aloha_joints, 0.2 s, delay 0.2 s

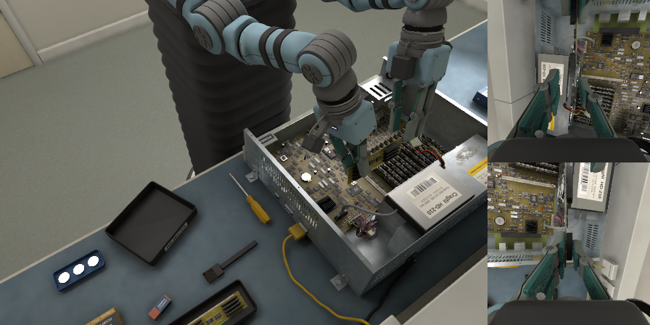R joints 57 -13 50 3 -89 -86, 591 -52 236, 28 23 -93, 95 8 30, 9. L joints 54 -14 61 0 -96 -77, 582 62 261, 30 -19 -93, -95 -9 -29, 28. Torso joints 488. Camera 826 -410 767, -54 29 -79, 54 84 -6
[0.946, -0.245, 1.061, -0.005, -1.682, -1.339, 0.23, 0.987, -0.231, 0.874, 0.051, -1.553, -1.505, 0.08, 0.488]

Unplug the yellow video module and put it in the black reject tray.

[0.902, -0.152, 1.291, 0.064, -1.876, -1.380, 0.62, 0.724, -0.091, 1.385, 0.153, -1.787, -1.575, 0.00, 0.488]
